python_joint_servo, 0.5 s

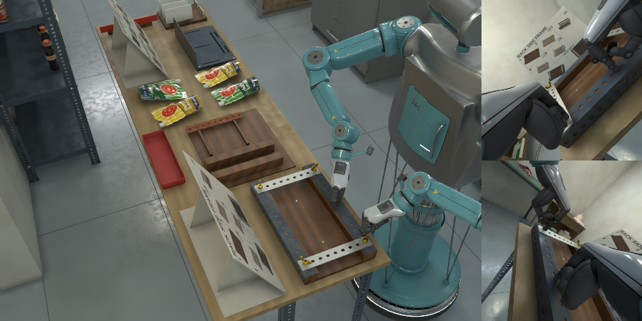R joints 78 23 -104 106 27 -42 61, 442 45 907, 11 14 -98, 64 75 18, 0, tips 21 44 80, 17 48 125, 6 44 75. L joints 62 59 -91 131 10 -69 84, 430 197 919, 18 -1 -98, -98 10 -18, 0, tips 21 -44 80, 16 -53 126, 6 -44 75. Torso joints 355. Base. Camera 1116 949 2178, -26 -67 -70, -92 39 -3
right.servo_j([1.359, 0.407, -1.816, 1.843, 0.464, -0.734, 1.067])
right.gripper.move(0.000)
right.move_thumb(0.021, 0.044, 0.080)
right.move_index(0.017, 0.048, 0.125)
right.move_middle(0.006, 0.044, 0.075)
left.servo_j([1.090, 1.021, -1.589, 2.291, 0.172, -1.202, 1.461])
left.gripper.move(0.000)
left.move_thumb(0.021, -0.044, 0.080)
left.move_index(0.016, -0.053, 0.126)
left.move_middle(0.006, -0.044, 0.075)
torso.move(0.355)
base.move(0.000, 0.000, 0.000)

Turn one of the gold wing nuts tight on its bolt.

right.servo_j([1.349, 0.401, -1.825, 1.823, 0.463, -0.730, 1.064])
right.move_thumb(0.022, 0.044, 0.081)
right.move_index(0.016, 0.051, 0.125)
left.servo_j([1.100, 1.101, -1.567, 2.228, 0.222, -1.067, 1.406])
left.move_thumb(0.021, -0.044, 0.081)
left.move_index(0.017, -0.046, 0.124)
